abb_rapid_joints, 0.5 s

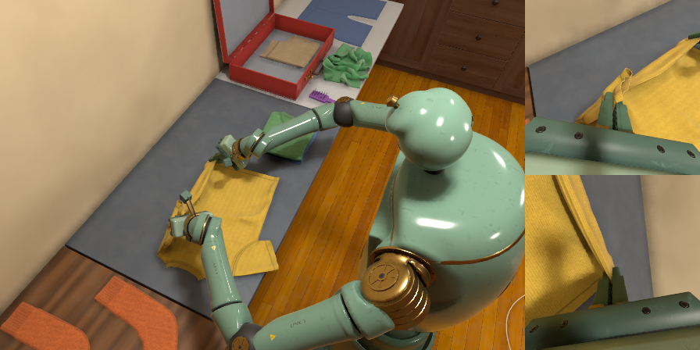R joints 73 24 -80 73 39 -55 -10, 716 -125 828, 76 11 -64, 64 1 77, 3. L joints 62 36 -59 93 54 -60 -156, 664 148 876, 70 -31 -65, -60 -75 -28, 3. Torso joints 269. Base. Camera 181 622 1862, 27 -57 -78, -90 -44 1
T_ROB_R: MoveAbsJ [73.2,24.2,-80.1,73.3,38.9,-55.2,-10.5], vmax, fine, tool0;
T_ROB_R: g_MoveTo 2.9;
T_ROB_L: MoveAbsJ [61.7,36.0,-58.8,93.0,53.9,-60.0,-156.1], vmax, fine, tool0;
T_ROB_L: g_MoveTo 3.1;
Set_torso [269.4];
Set_base [0.0,0.0,0.0];

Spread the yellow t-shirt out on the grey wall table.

T_ROB_R: MoveAbsJ [72.0,25.7,-80.5,76.4,37.3,-56.7,-9.6], vmax, fine, tool0;
T_ROB_R: g_MoveTo 5.3;
T_ROB_L: MoveAbsJ [59.6,40.0,-60.2,98.0,59.0,-58.7,-158.8], vmax, fine, tool0;
T_ROB_L: g_MoveTo 6.0;
